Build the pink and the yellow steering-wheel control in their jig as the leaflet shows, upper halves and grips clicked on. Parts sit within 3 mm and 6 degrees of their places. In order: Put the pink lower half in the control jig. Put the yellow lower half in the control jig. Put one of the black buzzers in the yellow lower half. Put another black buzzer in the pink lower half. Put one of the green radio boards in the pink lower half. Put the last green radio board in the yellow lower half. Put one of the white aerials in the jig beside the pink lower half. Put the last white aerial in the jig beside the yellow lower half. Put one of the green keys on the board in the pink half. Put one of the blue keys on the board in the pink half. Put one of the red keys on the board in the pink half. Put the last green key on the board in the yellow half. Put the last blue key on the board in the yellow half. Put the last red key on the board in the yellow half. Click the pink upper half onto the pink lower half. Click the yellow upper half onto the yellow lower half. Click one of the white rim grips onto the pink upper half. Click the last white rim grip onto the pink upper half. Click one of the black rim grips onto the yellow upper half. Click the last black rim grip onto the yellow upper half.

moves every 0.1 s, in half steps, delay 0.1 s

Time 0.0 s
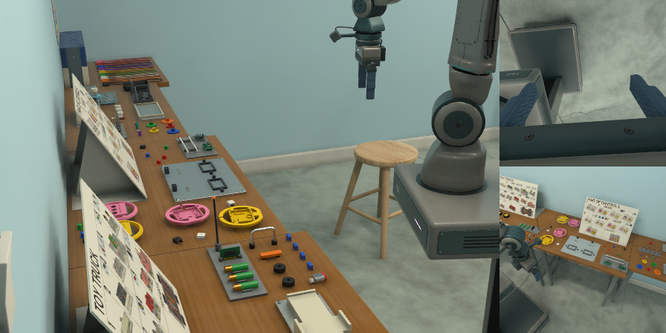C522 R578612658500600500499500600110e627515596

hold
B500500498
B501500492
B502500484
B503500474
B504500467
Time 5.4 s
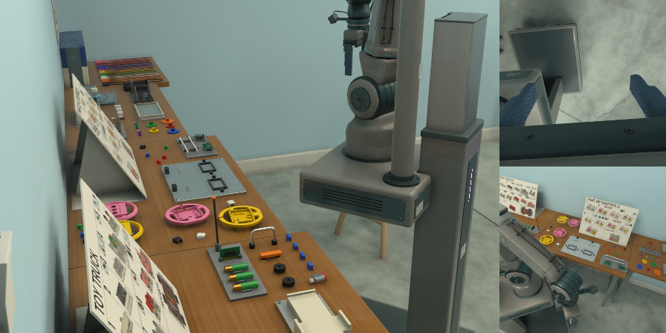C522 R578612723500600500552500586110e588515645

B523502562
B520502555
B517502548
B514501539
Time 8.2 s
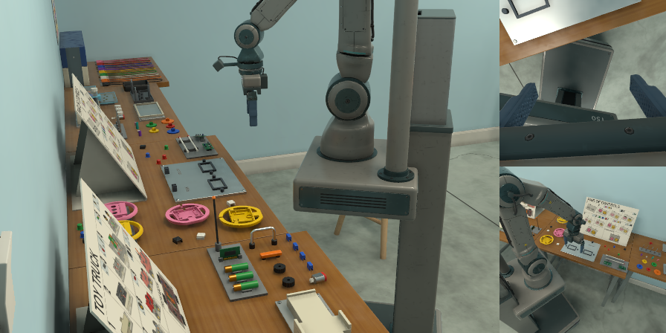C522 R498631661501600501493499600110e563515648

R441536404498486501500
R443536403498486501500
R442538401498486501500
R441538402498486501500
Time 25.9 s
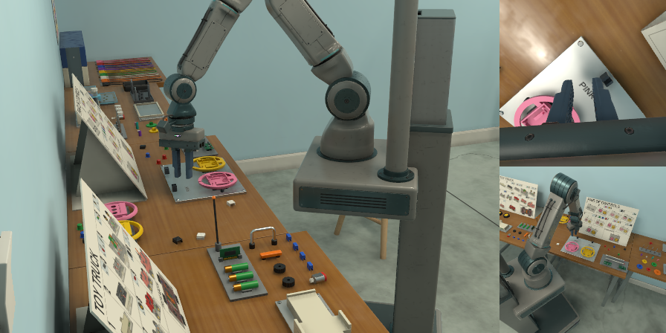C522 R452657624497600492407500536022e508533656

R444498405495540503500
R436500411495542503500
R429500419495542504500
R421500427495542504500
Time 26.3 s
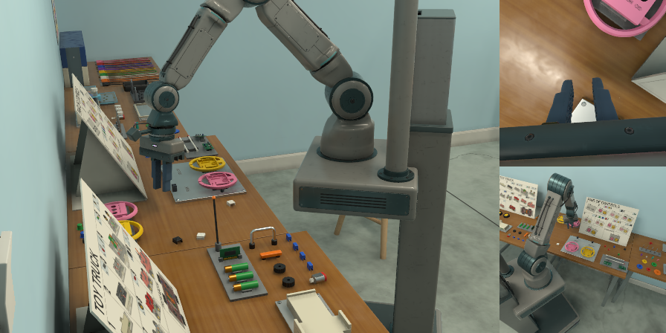C522 R439656605493599490422500563022e501538643

R411500438495540504500
R404500450495542504500
R398500466496542506500
R395502479498540505500
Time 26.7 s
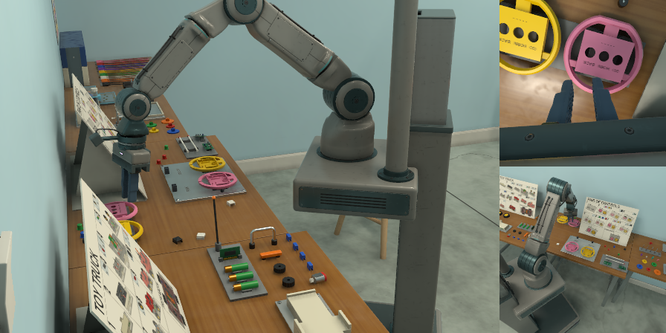C522 R420656593487599491445501583022e493547632

R397512493498538505500
R406522502498534505500
R430524506498524505500
R455518508499516503500
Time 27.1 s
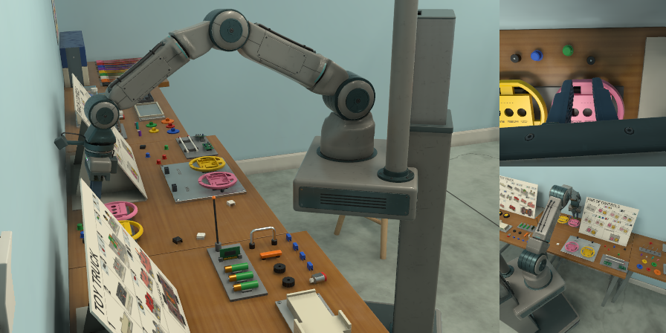C522 R400659592482598494468500595022e485561625

R478510506499508503500
hold
hold
hold
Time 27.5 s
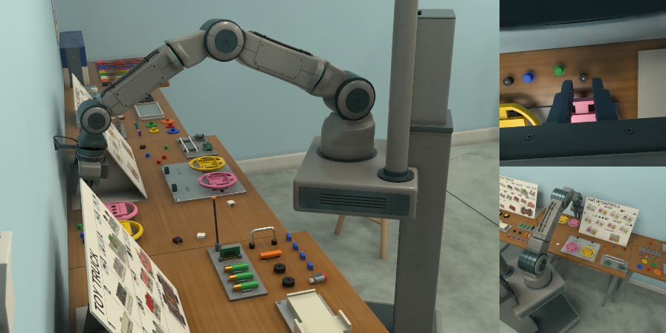C522 R395661592480598494473500596022e482567624

R498506501
R498516501
R496528500
R493534499
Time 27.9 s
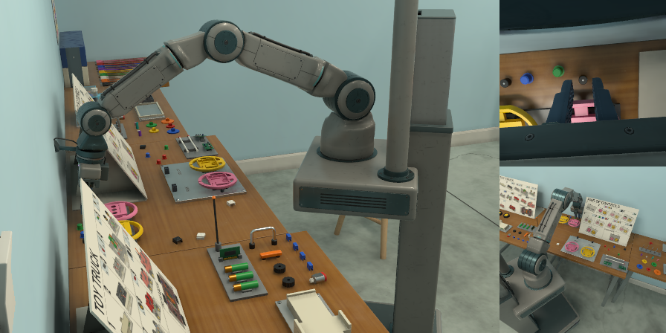C522 R395663592480598494473500596022e481568624

R495532498
R496522500
hold
hold
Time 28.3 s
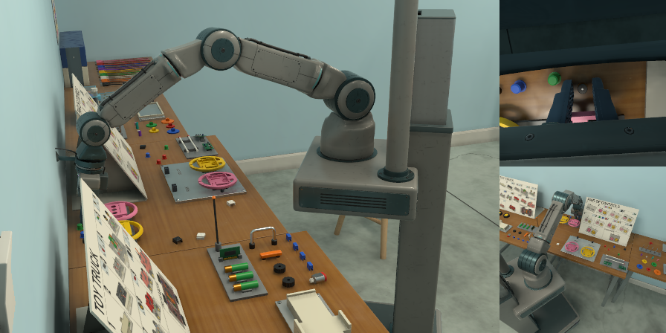C522 R394669592480598494473500596022e479572623

hold
R502500499500500500485
hold
hold
hold
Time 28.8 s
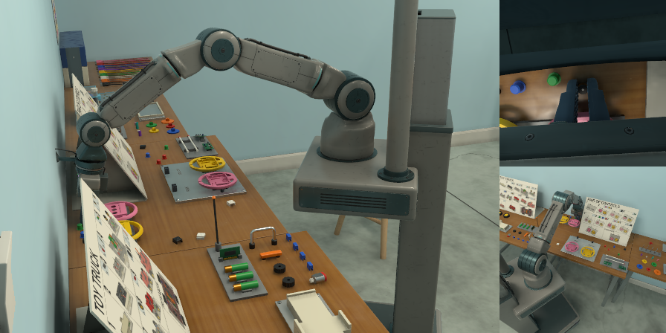C522 R394669592480598494473500596011e479572623

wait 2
R501490502
R505476502
R518458500
R532448498
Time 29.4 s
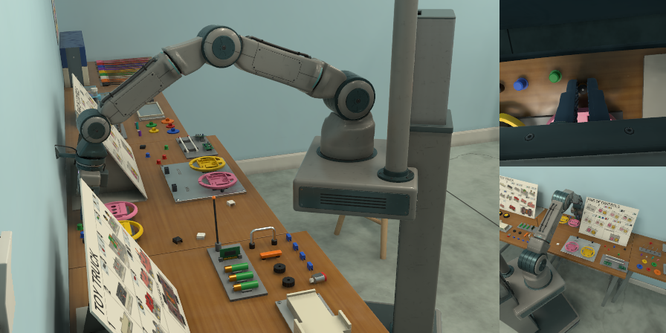C522 R395666592480598494473500596011e480571624

R558450497
R583462498
R600480510
R606492528
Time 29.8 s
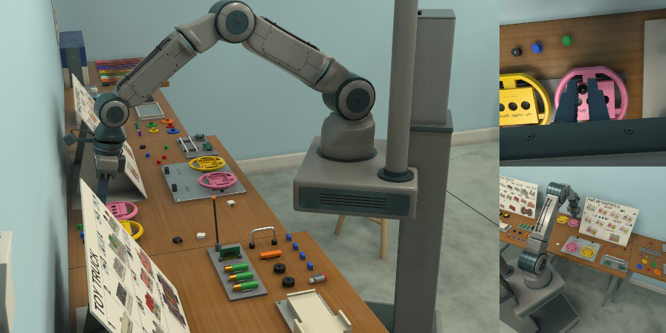C522 R408657592479598494473500596011e488556624

R603500549
R593498567
R583500583
R574500591
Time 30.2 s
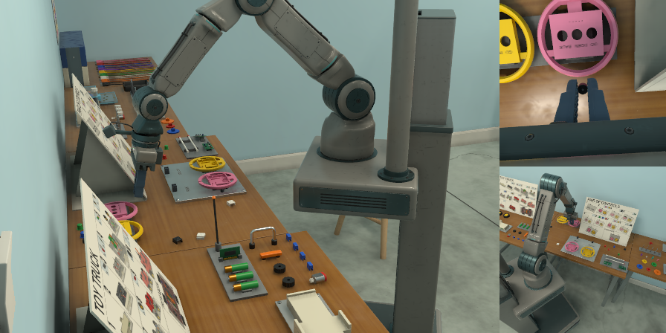C522 R429657603479598494473500596011e500541629

R564500598
R555500602
R548500606
R543500606
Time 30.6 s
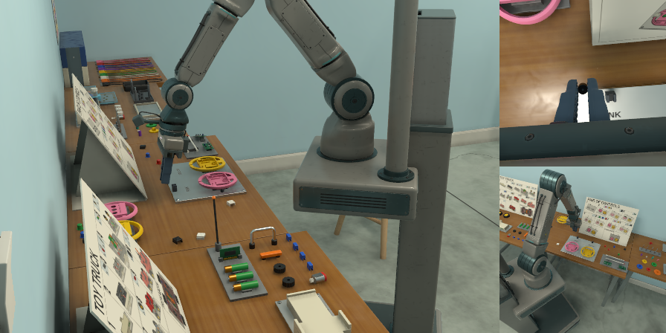C522 R442657623480598494473500596011e508533641

R539500607502500499500
R535500603
R526506583
R515516559
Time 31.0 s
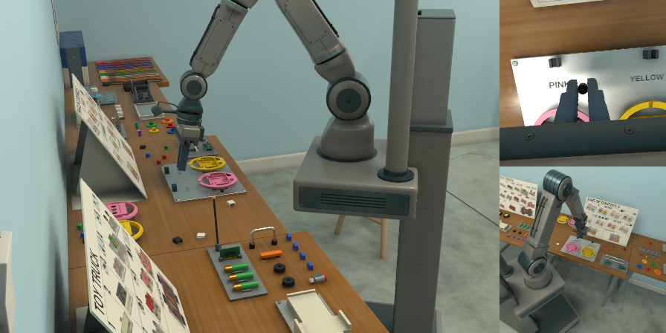C522 R451657645480598494473500596011e513529653

R503532530
R494542510
R491536500
R496526500
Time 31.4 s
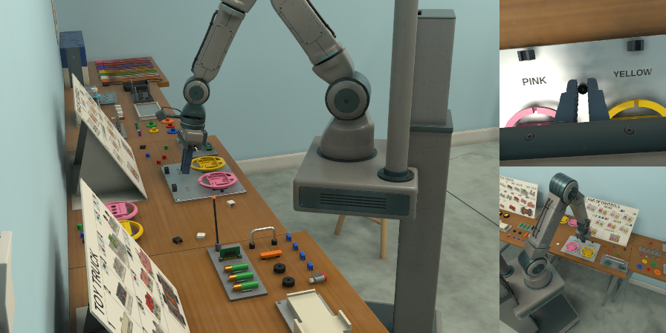C522 R451664650480598494473500596011e510531658

R498512501
hold
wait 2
R502502499
R502506499
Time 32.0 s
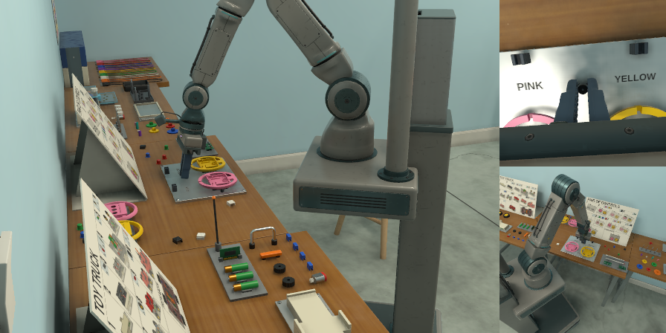C522 R450666650480598494473500596011e507533658

R500508500
R500508500
hold
R500502500
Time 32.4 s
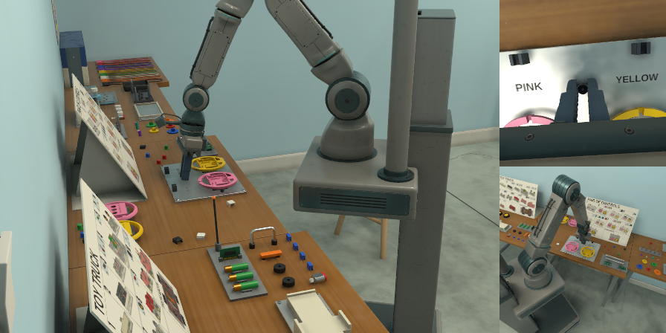C522 R451667650480598494473500596011e506534658

R500500500
hold
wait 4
R500500500500500500511
hold
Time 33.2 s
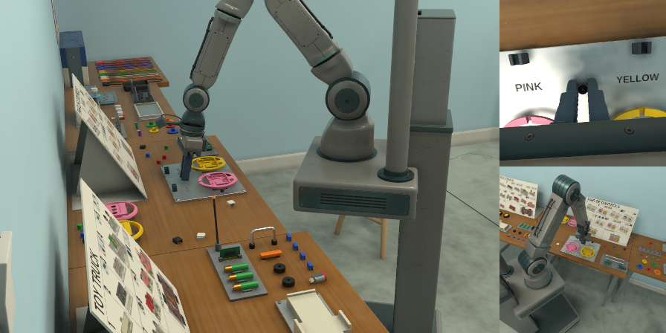C522 R451667650480598494473500596011e506534658

hold
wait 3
R500496500500500496500
R500492500504500489500
R497488499506500480500
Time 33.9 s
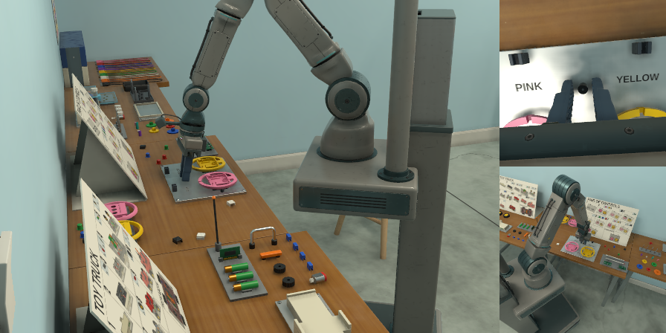C522 R451667650481598494473500596022e506534658

R496486497508500474500
R497490499507500477500
R500494500504500485500
R501498502503500492500
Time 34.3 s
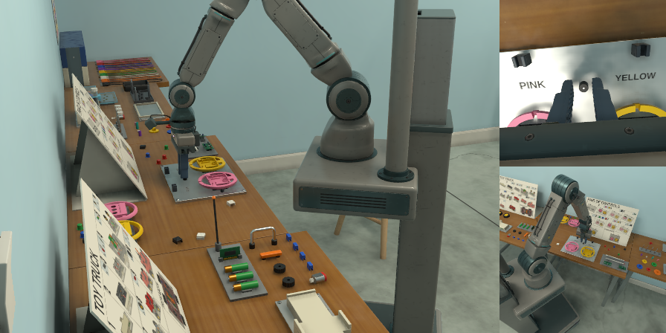C522 R450665650497600499473500596022e504535655

hold
hold
hold
R500504500
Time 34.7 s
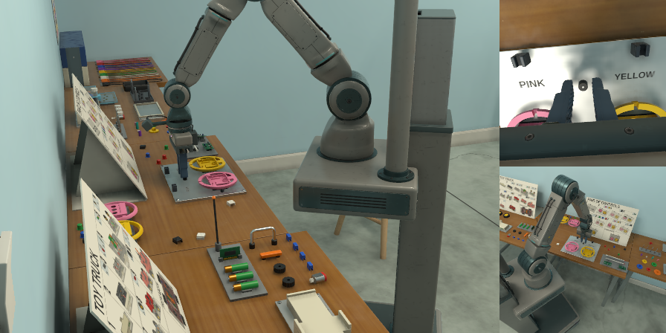C522 R450664650500600500473500596022e503536654

R500510500
R500512500
R500510500
R500506500
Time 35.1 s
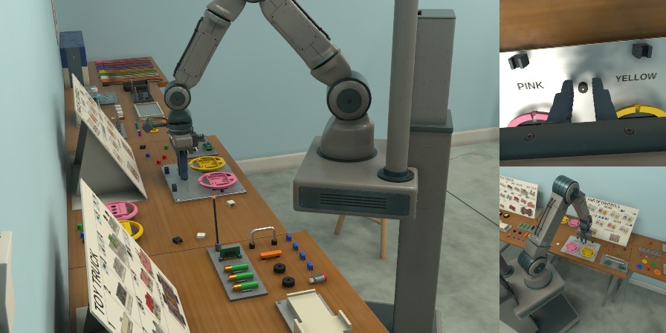C522 R450666650500600500473500596022e502537654

hold
hold
R500500500500500500486
hold
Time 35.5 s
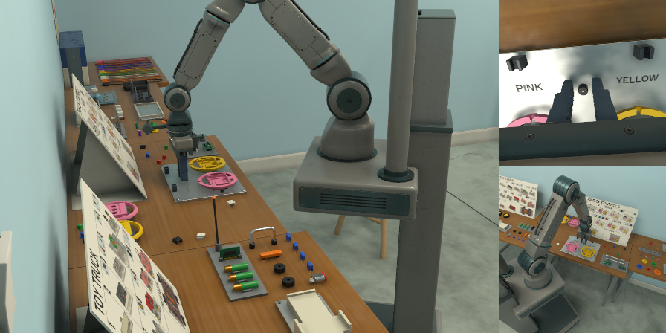C522 R450667650500600500473500596022e502537654

hold
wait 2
R500500500500500500490
hold
hold
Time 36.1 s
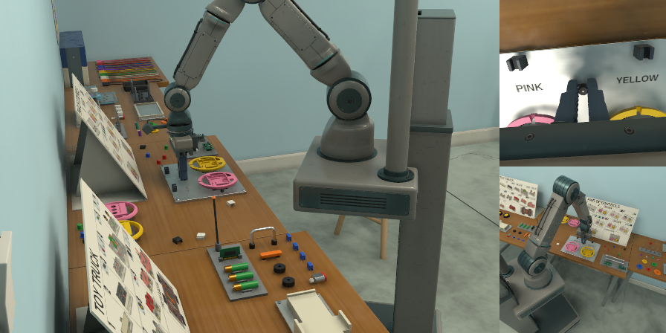C522 R450667650500600500473500596010e502537654

R500490500
R501478502
R506462508
R514452516
R530458535
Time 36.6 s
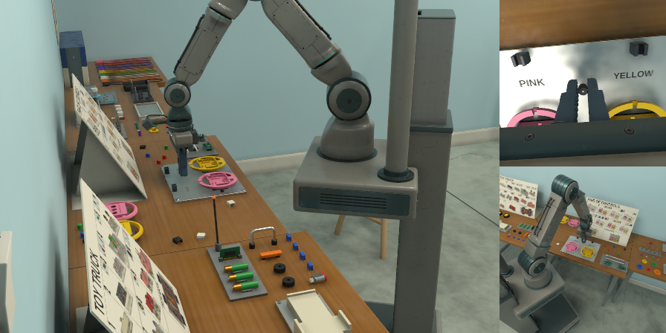C522 R450663651500600500473500596011e505535654

R546472556
R561488573
R566498579
R559508569
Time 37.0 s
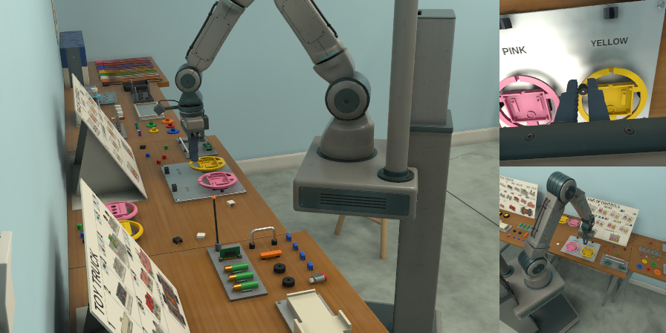C522 R459656661500600500473500596011e514529659

R543516553
R525520530
R510520513
R504512503
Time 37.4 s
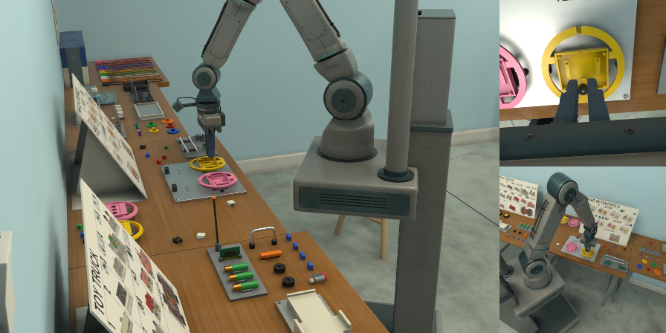C522 R469659672500600500473500596011e518528664

hold
hold
hold
R500502500503500501500
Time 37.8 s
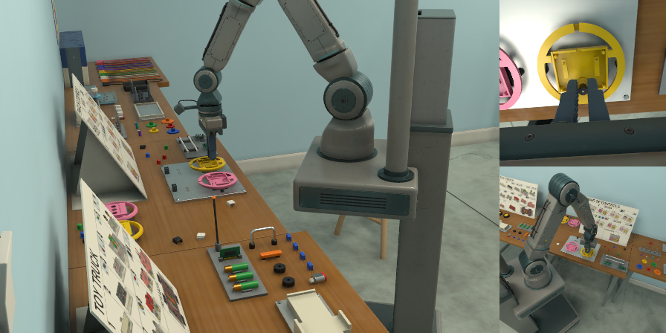C522 R470661672500600500473500596011e517528664

R500506500511500504500
R502510499516500506500
R502510499518500505500
R500510500515500504500
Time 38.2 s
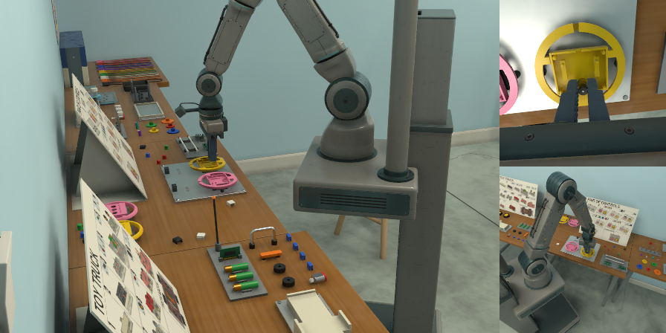C522 R470662672497600508473492596011e516528660

R500508500
R500506500
R500504500
R501504497497500499500
